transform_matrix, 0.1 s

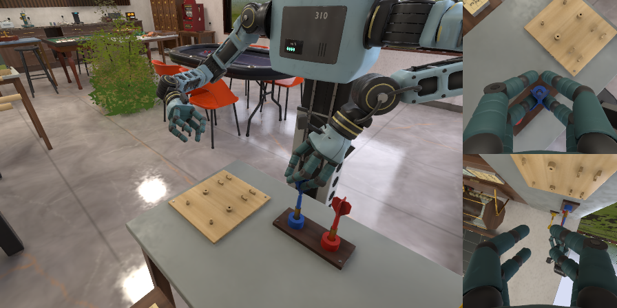R 469 -128 166, 25 90 -36, -94 14 -30, 25, tips 19 -21 131, 19 21 131, -19 21 131, -19 -21 131. L 428 198 155, 37 -36 -86, -70 -71 -1, 3, tips 19 10 131, 19 -10 131, -19 -10 131, -19 10 131. Base. Camera 828 403 487, -59 -61 -53, -71 70 -2
right matrix: 0.216 -0.944 0.249 0.469 -0.417 0.141 0.898 -0.128 -0.883 -0.298 -0.364 0.166; gripper: 0.025; thumb: 0.019 -0.021 0.131; index: 0.019 0.021 0.131; middle: -0.019 0.021 0.131; ring: -0.019 -0.021 0.131
left matrix: 0.604 -0.705 0.372 0.428 -0.606 -0.710 -0.359 0.198 0.517 -0.009 -0.856 0.155; gripper: 0.003; thumb: 0.019 0.010 0.131; index: 0.019 -0.010 0.131; middle: -0.019 -0.010 0.131; ring: -0.019 0.010 0.131
base: 0.000 0.000 0.000

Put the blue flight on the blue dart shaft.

right matrix: 0.215 -0.944 0.248 0.469 -0.417 0.141 0.898 -0.128 -0.883 -0.297 -0.364 0.166; thumb: 0.019 -0.022 0.131; index: 0.019 0.020 0.131
left matrix: 0.605 -0.704 0.372 0.429 -0.606 -0.710 -0.359 0.197 0.517 -0.008 -0.856 0.148; gripper: 0.004; middle: -0.019 -0.004 0.128; ring: -0.019 0.004 0.129
